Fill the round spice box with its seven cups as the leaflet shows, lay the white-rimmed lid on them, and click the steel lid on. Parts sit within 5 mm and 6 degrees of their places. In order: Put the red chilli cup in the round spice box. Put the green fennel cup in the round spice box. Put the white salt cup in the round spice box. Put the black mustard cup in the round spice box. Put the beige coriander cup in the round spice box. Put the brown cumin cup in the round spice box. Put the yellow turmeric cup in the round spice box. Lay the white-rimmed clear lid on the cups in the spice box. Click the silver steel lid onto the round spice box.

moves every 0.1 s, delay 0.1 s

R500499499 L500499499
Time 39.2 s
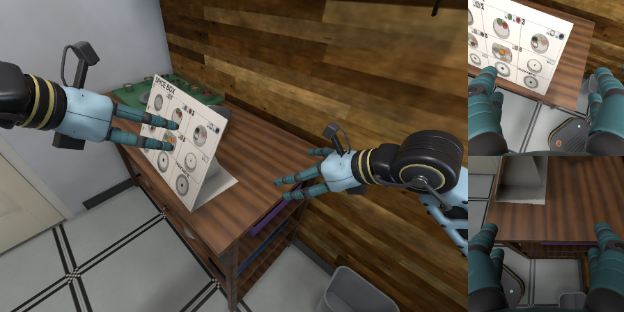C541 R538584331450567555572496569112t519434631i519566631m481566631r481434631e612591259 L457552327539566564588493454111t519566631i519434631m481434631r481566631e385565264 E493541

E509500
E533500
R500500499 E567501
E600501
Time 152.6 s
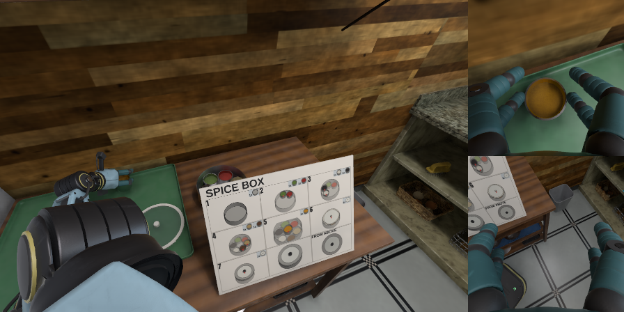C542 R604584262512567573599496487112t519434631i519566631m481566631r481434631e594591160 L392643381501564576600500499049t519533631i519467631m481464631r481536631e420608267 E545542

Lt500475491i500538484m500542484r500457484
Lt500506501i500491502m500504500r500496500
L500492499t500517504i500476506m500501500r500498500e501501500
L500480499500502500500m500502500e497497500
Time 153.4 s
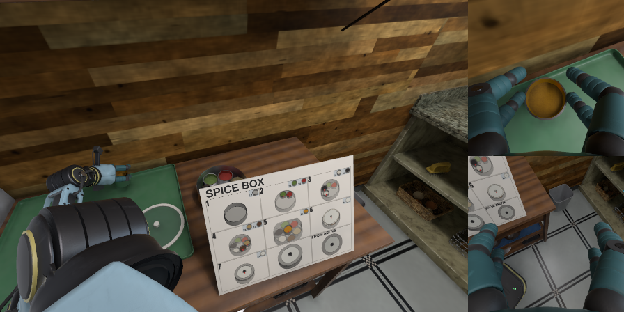C542 R604584262512567573599496487112t519434631i519566631m481566631r481434631e594591160 L394634380508564576599500490047t519532631i519468631m481465631r481535631e416605267 E545542

L540468496500525500500m500506500
L551473495500525500500m500506500r500494500
L560478494500525500500m500507500r500493500
L567483494500523499500
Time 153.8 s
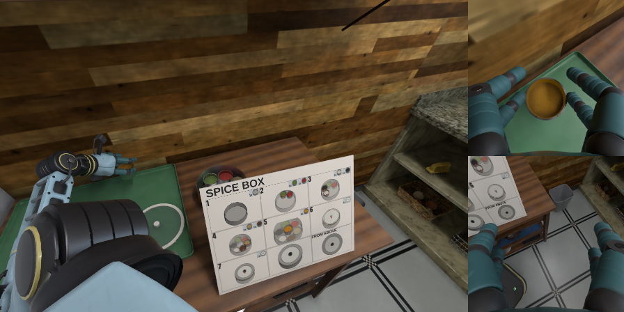C542 R604584262512567573599496487112t519434631i519566631m481566631r481434631e594591160 L407623379527564572593501464048t519532631i519468631m481465631r481535632e413602268 E545542

L570487493500522499500m500507499e502502504
L571491493500520499500m500508499r500492499
L572494493500518499500
L573497493500516499500m500508499r500491498
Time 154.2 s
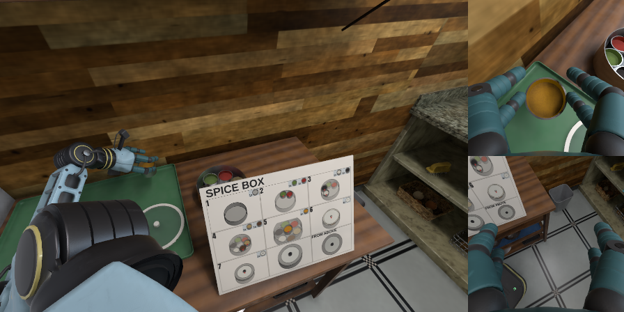C542 R604584262512567573599496487112t519434631i519566631m481566631r481434631e594591160 L430620377543564563582501443048t519532631i519468631m481465631r481535632e413603269 E545542

L573499493500515499500m500509499
L572500493500514500500r500491498
L572500493500515500500
L572500493500515499500m500510498r500490498
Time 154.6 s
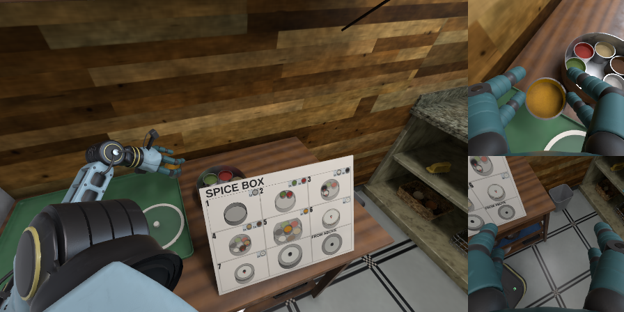C542 R604584262512567573599496487112t519434631i519566631m481566631r481434631e594591160 L453619375553565555572501431048t519532631i519468631m481465631r481534631e414604272 E545542

L572501493500517499500e506505526
L571502493500520499500m500511498e507504531
L565504493500522500500r500489498e507502534
L554505494500523500500r500489499
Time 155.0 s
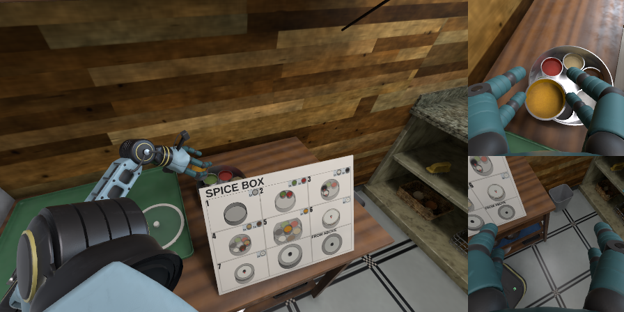C542 R604584262512567573599496487112t519434631i519566631m481566631r481434631e594591160 L477620373562564544557500418048t519532631i519468631m481466631r481534631e416605282 E545542

L539506496500522499500m500512498
L523506497500518499500r500488499
L511504498500513499500
Lm500513498
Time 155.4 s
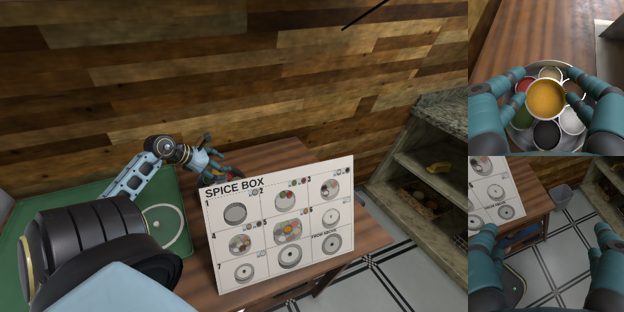C542 R604584262512567573599496487112t519434631i519566631m481566631r481434631e594591159 L490622371571564529537500407048t519532631i519468631m481466631r481534631e417604290 E545542

Lr500487498
hold
hold
L500510498m500514498r500486498
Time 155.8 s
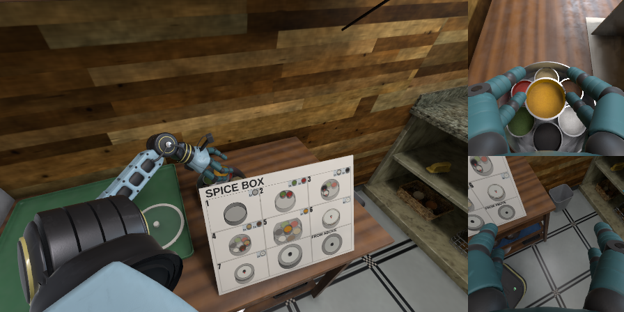C542 R604584262512567573599496487112t519434631i519566631m481566631r481434631e594591160 L490623371572564525533500406048t519532631i519468631m481466631r481534631e417603291 E545542

L500519497
L500526497
L500526498m500515498
L500526499r500485497
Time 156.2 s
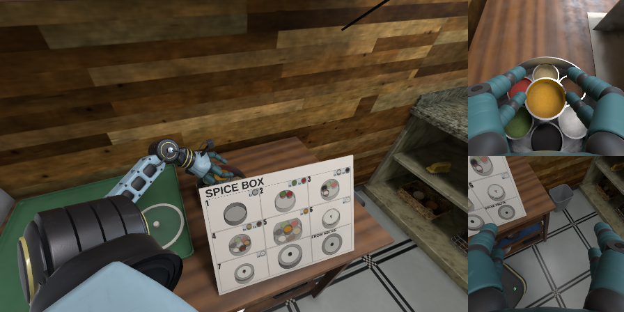C542 R604584262512567573599496487112t519434631i519566631m481566631r481434631e594591160 L491630371572564525533500406048t519532631i519468631m481466631r481534631e418605289 E545542

L500526499
L499525499r500484497
L499523499m500516497
L499516499
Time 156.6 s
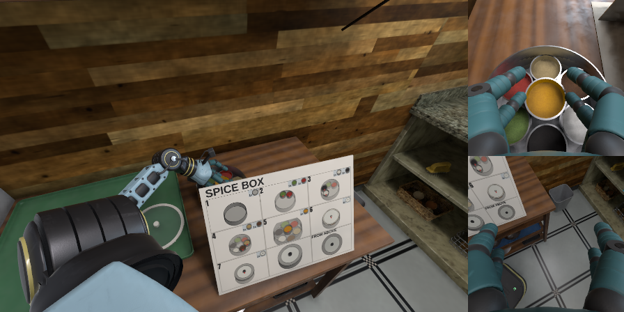C542 R604584262512567573599496487112t519434631i519566631m481566631r481434631e594591160 L491638371573564525533500406048t519532631i519468631m481466631r481534631e419606287 E545542

Lm500517497r500484497
hold
hold
Lr500483497
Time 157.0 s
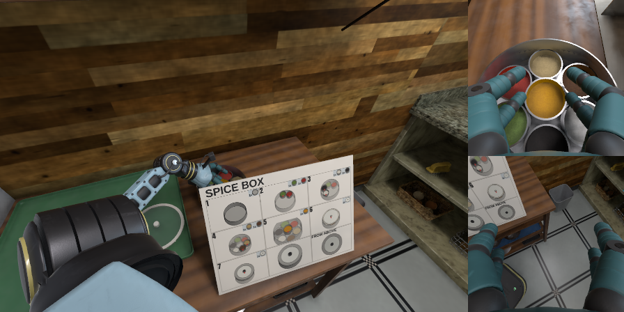C542 R604584262512567573599496487112t519434631i519566631m481566631r481434631e594591160 L491640371572564526533500406048t519532631i519468631m481466631r481534631e419607287 E545542

Lm500518497
Lt500508500i500492500m500510498r500491498
L500501499m500509499r500492499
Lm500508499r500493499
L499500499m500507499r500494499
Lm500505499r500495499
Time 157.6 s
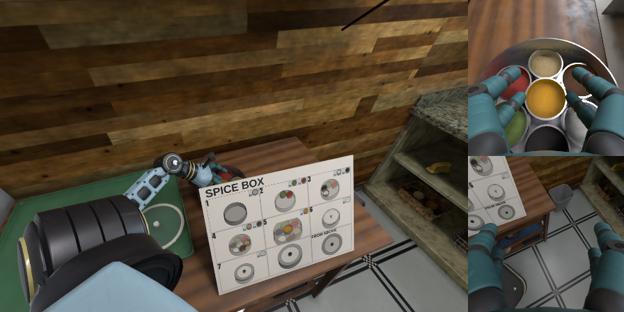C542 R604584262512567573599496487112t519434631i519566631m481566631r481434631e594591160 L491640371572564526533500406062t519539631i519461631m481466631r481534631e419607287 E545542

Lm500504499r500496499
Lm500503499r500497499
Lm500502499r500498500
Lm500501500r500498500
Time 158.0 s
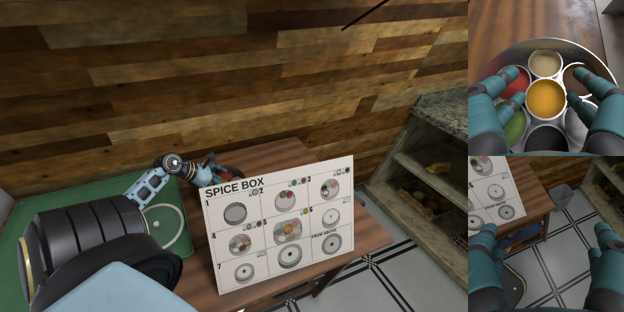C542 R604584262512567573599496487112t519434631i519566631m481566631r481434631e594591160 L491641371572564526533500406063t519540631i519460631m481465631r481535631e419607287 E545542

Lr500499500
Lm500499500r500500501
Lr500501500
Lm500498500r500502500
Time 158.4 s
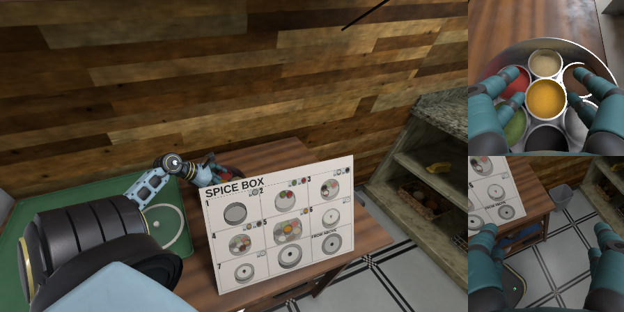C542 R604584262512567573599496487112t519434631i519566631m481566631r481434631e594591160 L490641371572564526533500406063t519540631i519460631m481464631r481536631e419607287 E545542

Lm500498500
Lm500497500r500503500
Lm500496500r500504500
Lm500496501
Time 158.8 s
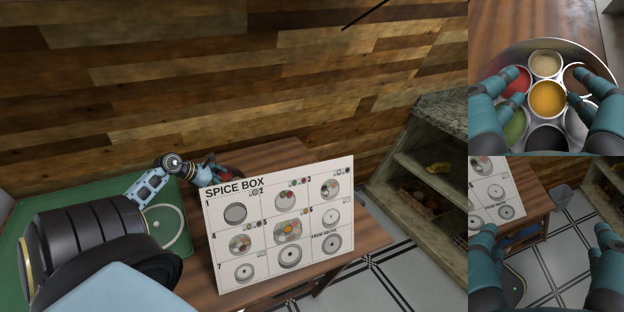C542 R604584262512567573599496487112t519434631i519566631m481566631r481434631e594591160 L490641371572564525533500406063t519540631i519460631m481463631r481537631e419607287 E545542

Lr500504501
Lm500497501r500504501
Lr500505500
Lr500505500
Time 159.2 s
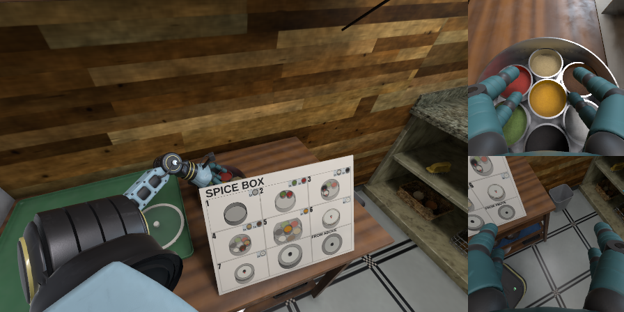C542 R604584262512567573599496487112t519434631i519566631m481566631r481434631e594591160 L490640371572564525533500406063t519540631i519460631m481459632r481538631e419607287 E545542

hold
hold
L500490499
L500479499m500500499e499498502
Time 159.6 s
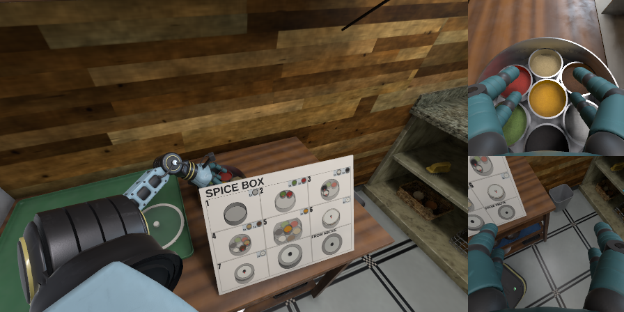C542 R604584262512567573599496487112t519434631i519566631m481566631r481434631e594591160 L490640371572564525533500406063t519540631i519460631m481459632r481541631e419607287 E545542

L500466499m500501499r500501500
L500460499r500498500
L500463499m500501500
L500471499
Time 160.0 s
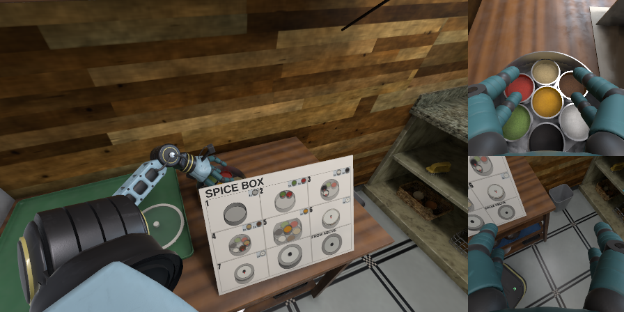C542 R604584262512567573599496487112t519434631i519566631m481566631r481434631e594591160 L490629371572564526533500406063t519540631i519460631m481460631r481541631e418605289 E545542

L500482499
hold
hold
hold
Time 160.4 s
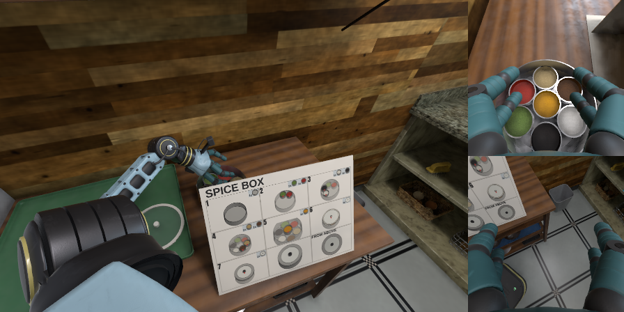C542 R604584262512567573599496487112t519434631i519566631m481566631r481434631e594591160 L491625371572564526533500406063t519540631i519460631m481460631r481540631e417604290 E545542

hold
hold
B499500503
B496499514
L499499499 B491497528
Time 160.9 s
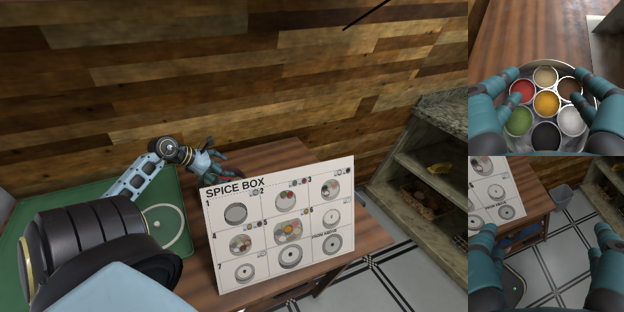C542 R604584262512567573599496487112t519434631i519566631m481566631r481434631e593591159 L490625370572564525533500406063t519540631i519460631m481460631r481540631e416604289 E545542

B487495543
B483494555
B480493565
B478492571
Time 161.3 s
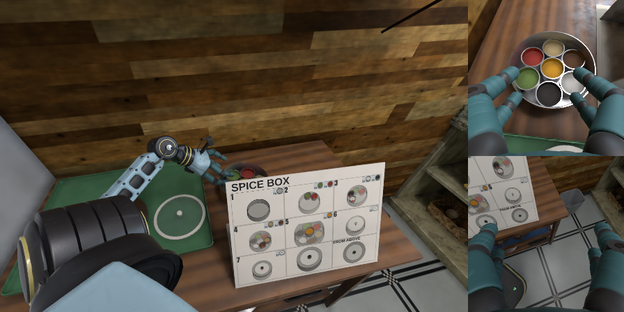C542 R604584262512567573599496487112t519434631i519566631m481566631r481434631e594591159 L490624370572564526533500406063t519540631i519460631m481460631r481540631e417604289 E545542

B477491574
B478491574
B479492570
B481493562
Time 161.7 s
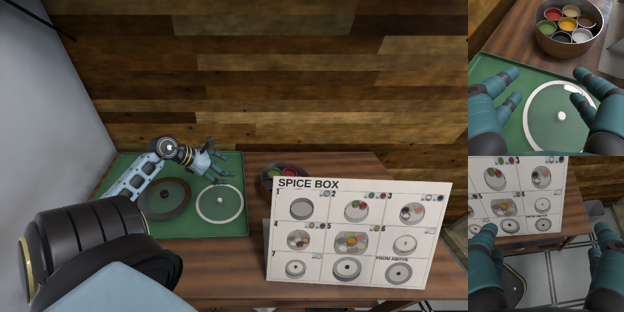C542 R604584262512567573599496487112t519434631i519566631m481566631r481434631e594591160 L491624371572564525533500406063t519540631i519460631m481460631r481540631e417604290 E545542

B484494551
B488496539
B492498525
hold
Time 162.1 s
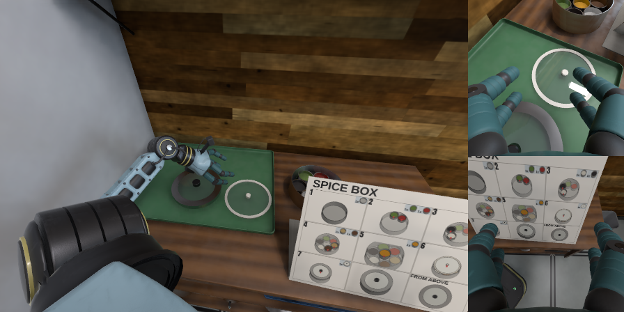C542 R604584262512567573599496487112t519434631i519566631m481566631r481434631e594591160 L491624371572564526533500406063t519540631i519460631m481460631r481540631e417604290 E545542

hold
hold
hold
hold
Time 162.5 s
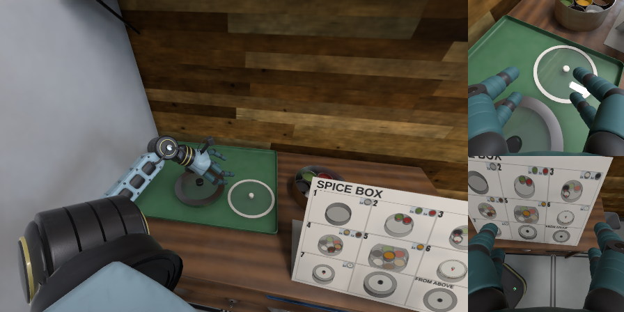C542 R604584262512567573599496487112t519434631i519566631m481566631r481434631e594591159 L491625371572564525533500406063t519540631i519460631m481460631r481540631e417604289 E545542

hold
hold
hold
L509504497t500493500i500507500m500507500r500493500
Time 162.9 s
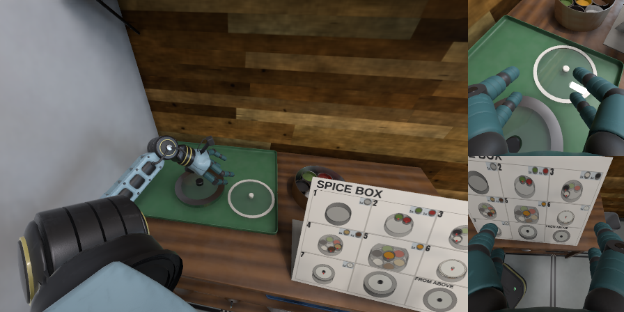C542 R604584262512567573599496487112t519434631i519566631m481566631r481434631e594591160 L491625371572564526533500406063t519540631i519460631m481460631r481540631e417604290 E545542

L519509494t500497500i500504500m500505500r500496500
L532516491t500488499i500518498m500518498r500482498
L540520488500499500500t500495500i500505500m500505500r500495500
L544522487t500495500i500505500m500505500r500495500
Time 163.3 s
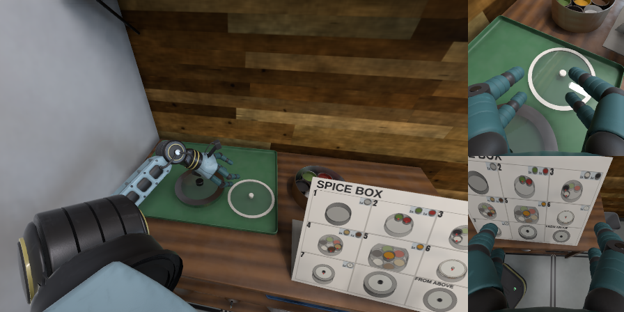C542 R604584262512567573599496487112t519434631i519566631m481566631r481434631e594591160 L499629369572564526533500406042t519530630i519472630m481472630r481529631e419605291 E545542

L544521487t500493499i500511498m500511498r500489498
L536518489t500484496i500524493m500524493r500476493e518512503
L527513492t500500501i500498500m500498500r500501500
L515508495i500491502m500491502
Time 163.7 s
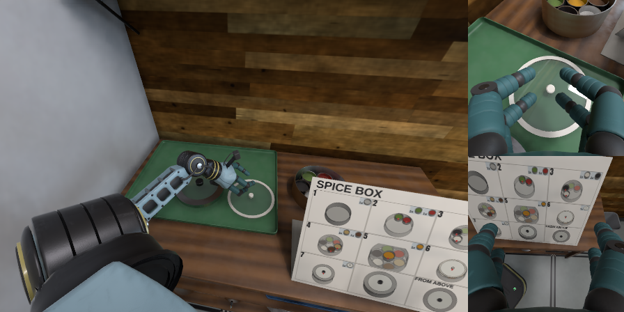C542 R604584262512567573599496487112t519434631i519566631m481566631r481434631e594591160 L512635365572564526534500406018t519520629i519485628m481485628r481515628e424609292 E545542

L507503497
hold
hold
hold
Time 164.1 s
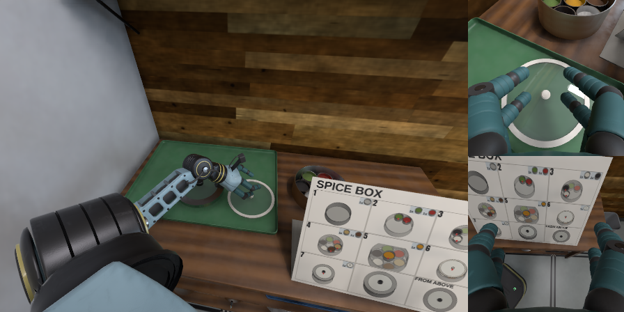C542 R604584262512567573599496487112t519434631i519566631m481566631r481434631e594591160 L514636365572564526534500406040t519528631i519472631m481472631r481528631e426610292 E545542

L502509501
L504519502
L505526503
L506527503
L506524502
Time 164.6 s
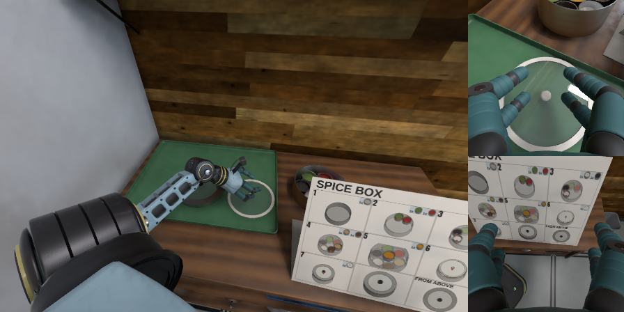C542 R604584262512567573599496487112t519434631i519566631m481566631r481434631e594591160 L515642366572564526534500406041t519529631i519471631m481471631r481529631e427611292 E545542

L506520501
L504513501
hold
hold
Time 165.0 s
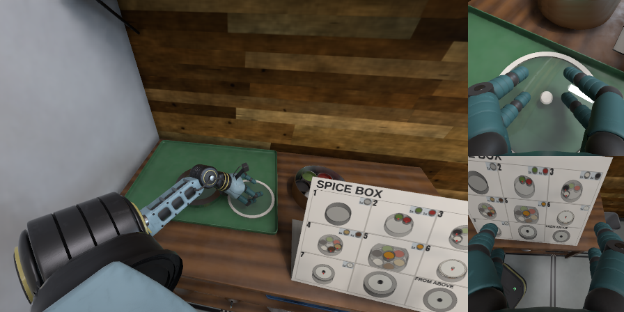C542 R604584262512567573599496487112t519434631i519566631m481566631r481434631e594591160 L517648366572564526534500406041t519529631i519471631m481471631r481529631e429612292 E545542

hold
hold
L499500499t500494499i500505500m500505500r500496500
hold
Lt500494500i500505500m500505500r500496500
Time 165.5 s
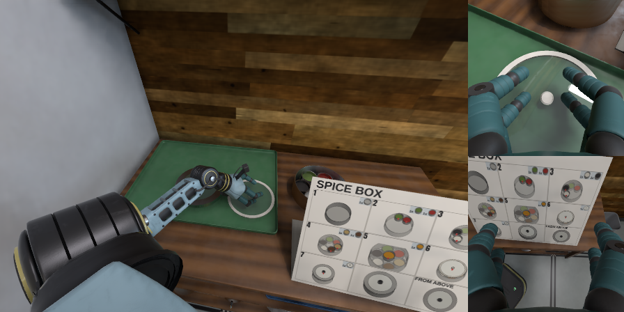C542 R604584262512567573599496487112t519434631i519566631m481566631r481434631e594591160 L517649366572564526534500406034t519524631i519474631m481474631r481526631e429612292 E545542

Lt500496500i500505500m500505500r500496500
Lt500496500i500505500m500505500r500496500
Lt500495500i500505500m500505500r500496500
Lt500495500i500505500m500505500r500496500
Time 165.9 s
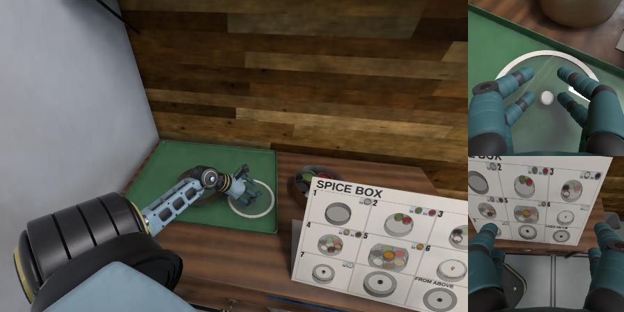C542 R604584262512567573599496487112t519434631i519566631m481566631r481434631e594591160 L517649366572564526534500406023t519519631i519480631m481480631r481522631e429612292 E545542

Lt500495500i500505500m500505500r500496500
Lt500495500i500505500m500505500r500496500
Lt500495500i500505500m500505500r500496500
Lt500495500i500505500m500505500r500496500
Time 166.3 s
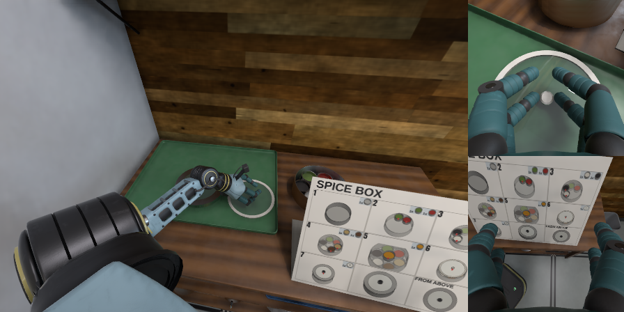C542 R604584262512567573599496487112t519434631i519566631m481566631r481434631e594591160 L517649366572564526534500406012t519513631i519485631m481485631r481518631e429612292 E545542

Li500505500m500502500r500496500
Lt500497499i500506498m500507498r500494499
Lt500490495i500516492m500519491r500482492
Lt500483490i500526484m500530483r500471484
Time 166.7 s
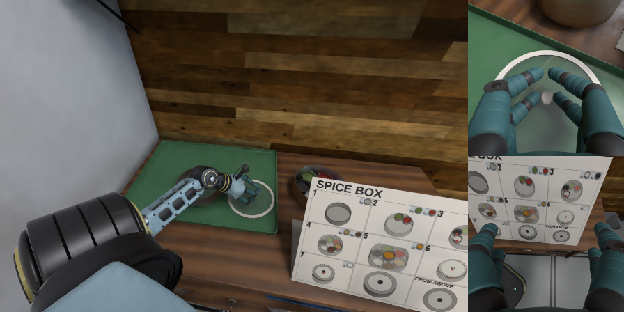C542 R604584262512567573599496487112t519434631i519566631m481566631r481434631e594591160 L517649366572564526534500406000t519508630i519493629m481487631r481516631e429612292 E545542

Li500523485m500530482r500471484
Lt500486491i500522485m500531480r500469482
Lt500484490i500524483m500533478r500467480
Lt500483490i500526482m500534477r500466479
Lm500534477r500466478
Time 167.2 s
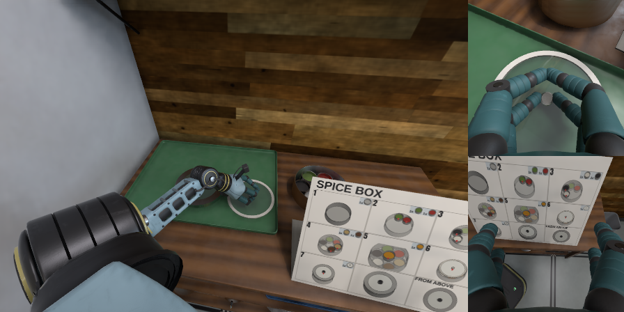C542 R604584262512567573599496487112t519434631i519566631m481566631r481434631e594591159 L517649366572564526534500406000t519505628i519496627m481488630r481515630e429612292 E545542

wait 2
L500497499
L500485499t500488494i500519488m500528484r500472485
L500469500t500493497i500512494m500520490r500481491e498497503
L501450501i500512493m500521489r500480490e497495509
L503438504e499492517
